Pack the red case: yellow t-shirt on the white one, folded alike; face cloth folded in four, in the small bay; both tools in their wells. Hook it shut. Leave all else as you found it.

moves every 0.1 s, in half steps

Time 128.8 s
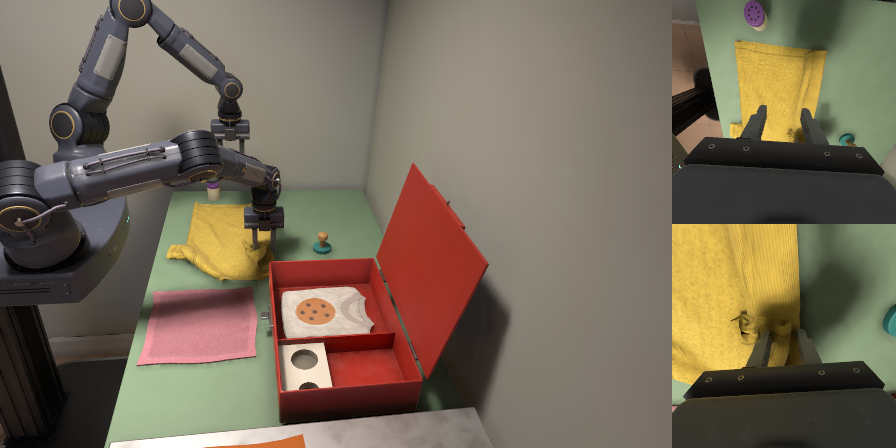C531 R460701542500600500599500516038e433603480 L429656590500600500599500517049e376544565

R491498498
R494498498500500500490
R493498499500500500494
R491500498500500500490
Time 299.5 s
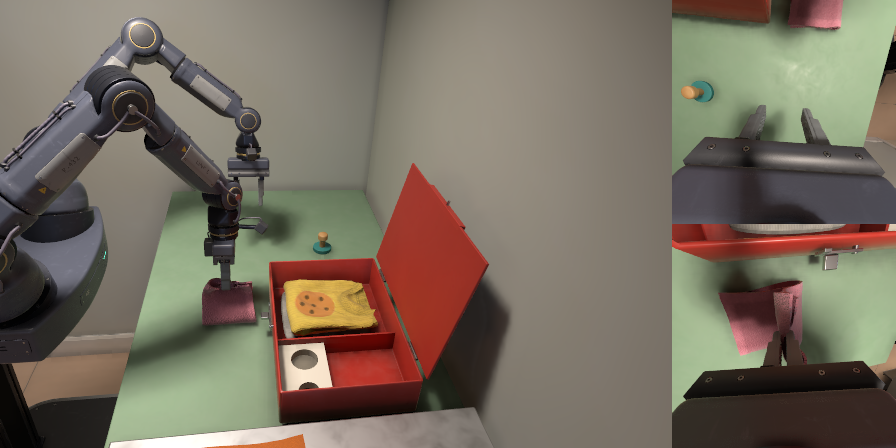C531 R446685475504598480517480404006e410567451 L450666544504597474401500483051e383564557

R496506520491500498500 L502498507
R497504513 L500498503498500499500
hold
hold
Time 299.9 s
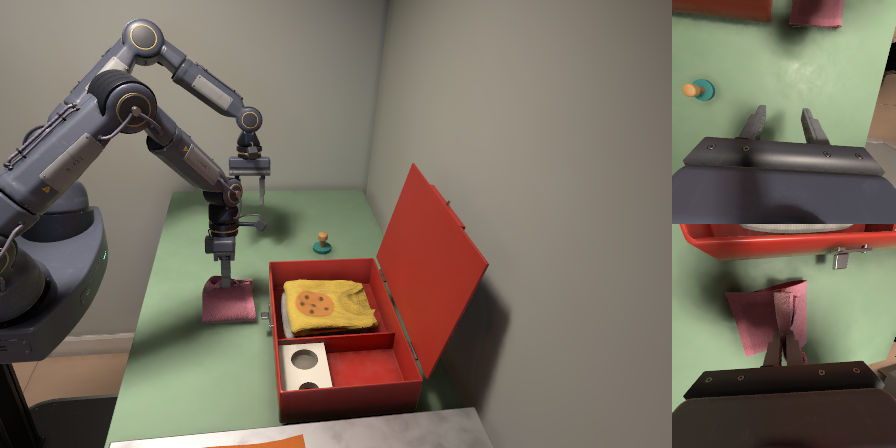C531 R446687478504597476516476404006e409569455 L450666545505596473401500483051e383565558

hold
hold
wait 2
R498498496 L500496497
hold
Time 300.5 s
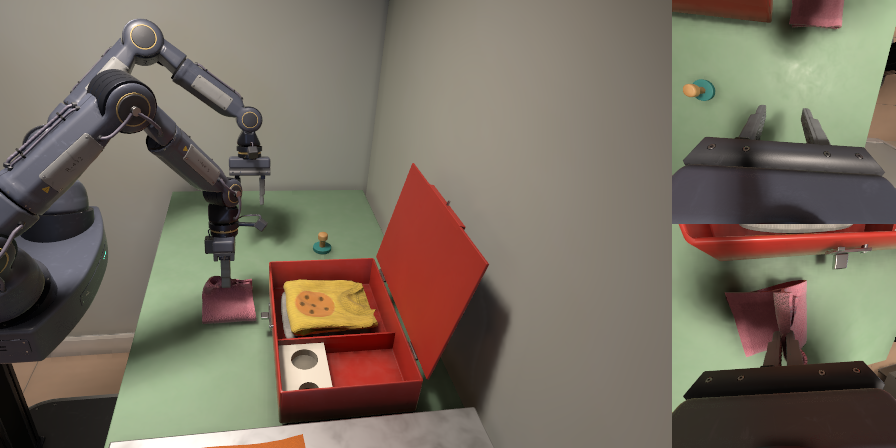C531 R446687478504597476517476404006e409569455 L450666545505596473401500483051e383565558

hold
hold
R498506506493500499500
R495512515488500498500
R493516518487500497500
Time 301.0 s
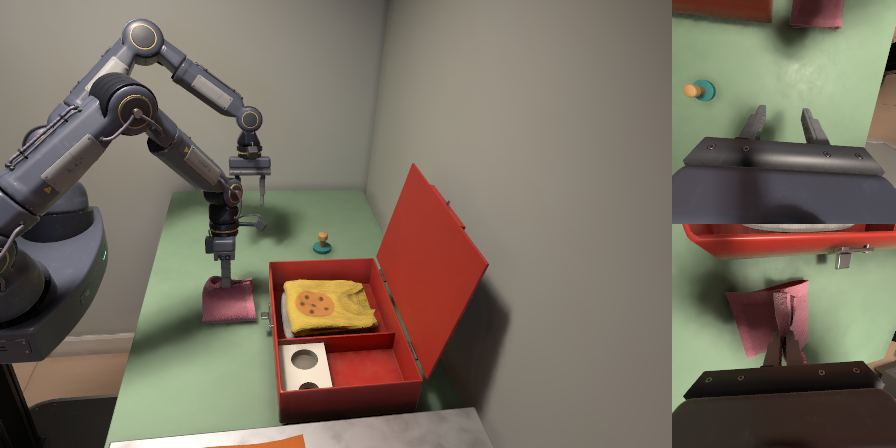C531 R446688480505596472517472405006e408572458 L450666545505596473401500483051e383565558

R494516516487500497500
R497516516488500498500
R497516516488500498500
R497514513488500498500
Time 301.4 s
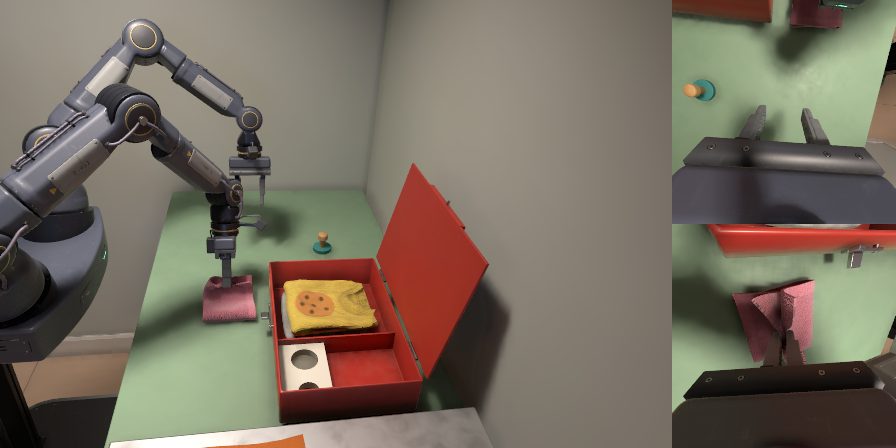C531 R445692484506593464516463408006e407579465 L450666545505596473401500483051e383565558

R495514509491500498500 L497498497
R496514507494500498500
R498514506494500498500
R498514506493500499500
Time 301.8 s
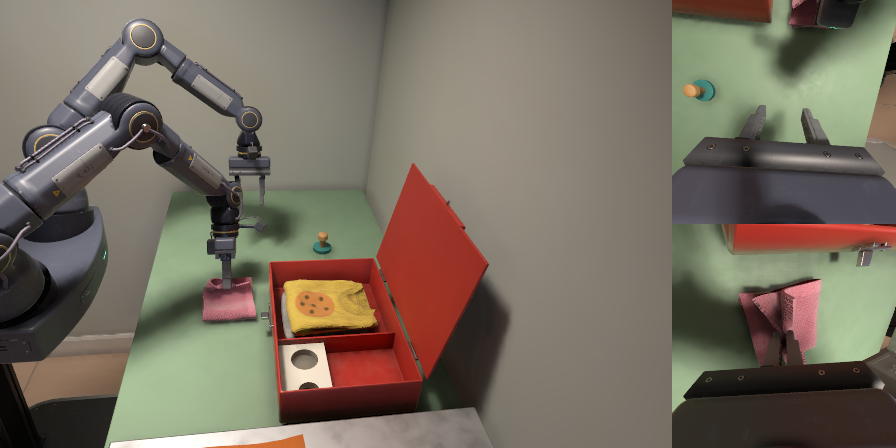C531 R444695486507591459515458410006e406584470 L450666545505596473401500483051e383565558

R496514507493500499500
R496514507493500499500
R498512506494500498510
R498508506500498500500
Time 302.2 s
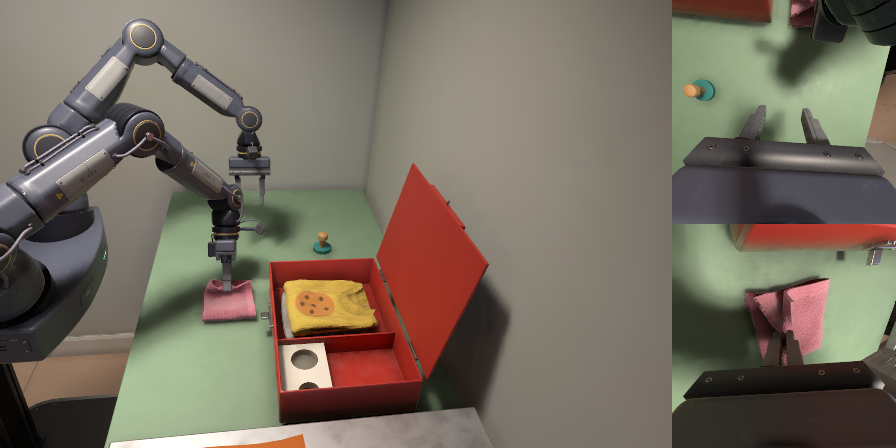C531 R444699488508589454515454413006e405590473 L450666545505596473401500483051e383565558

R498502506507498501517
R497498503507500501500
R497496503507500501524
R497498503507500501500
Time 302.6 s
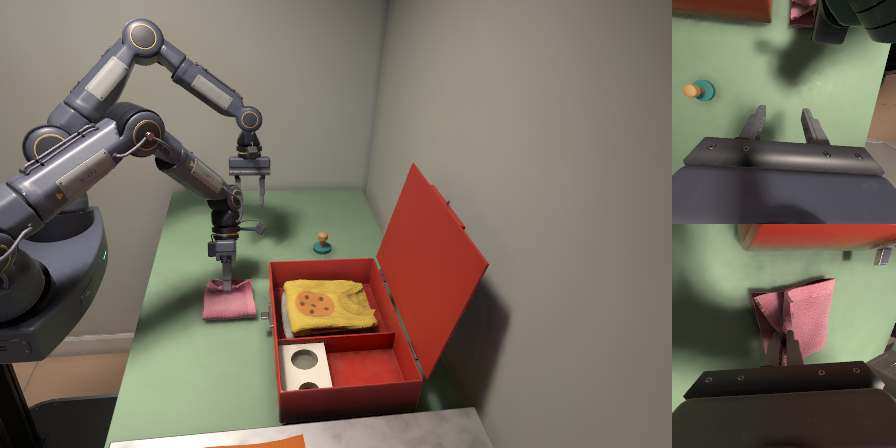C531 R444699489508591459516458411006e405588472 L450666545505596473401500483051e383565558

R497498503507500501500
hold
hold
hold
